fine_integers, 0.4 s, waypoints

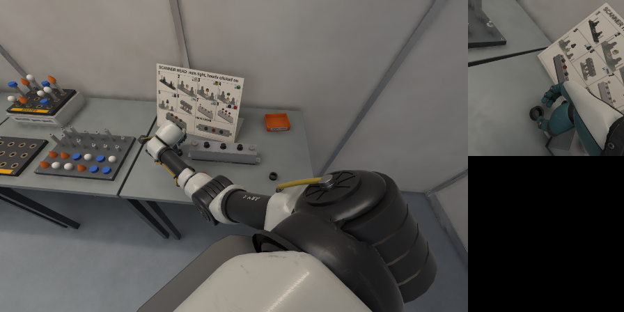R 636 -225 867, 0 0 -100, 89 -45 0, 29, tips 16 27 123, 23 72 125, 6 70 124, -10 40 64, -22 40 58. Base. Head -41 53. Camera 49 -53 1539, 45 -40 -80, -66 -75 0
63575,-22476,86675,-26709,-16454,-6,2894,1573,2710,12312,2335,7207,12505,631,7001,12418,-986,4046,6426,-2156,3950,5804,0,0,0,-7192,9207

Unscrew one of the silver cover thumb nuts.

62205,-23779,93441,-30263,-8370,-5,4008,1473,1909,12410,2361,7461,12524,631,7473,12495,-985,4029,6616,-2156,3950,5904,-6,-14,3,-7187,9204
